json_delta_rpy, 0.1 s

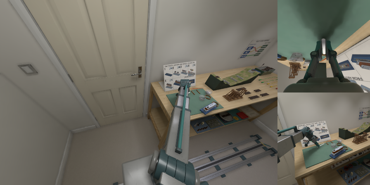R 597 -509 40, 15 -45 -88, 95 31 0, 8. Base. Camera 34 150 756, 69 -18 -70, -25 -97 0

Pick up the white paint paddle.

{"arm": {"position": {"x": -0.3, "y": -10.1, "z": 1.0}, "rotation": {"roll": 0.0, "pitch": 0.0, "yaw": -1.7}, "grip": 0.06}}
